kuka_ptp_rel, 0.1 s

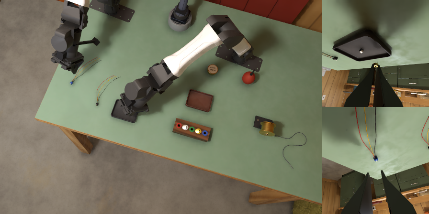R joints 2 -2 125 21 95 13, 419 -295 62, 59 -7 -81, 21 98 7, 22. L joints 36 33 86 21 89 -2, 487 -15 46, 51 -40 -76, 62 78 1, 7. Camera 821 171 1212, -32 -7 -94, -38 92 6

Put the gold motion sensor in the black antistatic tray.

R: PTP_REL {A1 0.34, A2 -2.73, A3 -0.41, A4 2.97, A5 0.16, A6 0.22}
R: GRIP(22.2)
L: PTP_REL {A1 0.04, A2 0.62, A3 0.00, A4 -0.47, A5 0.00, A6 0.00}
L: GRIP(2.2)
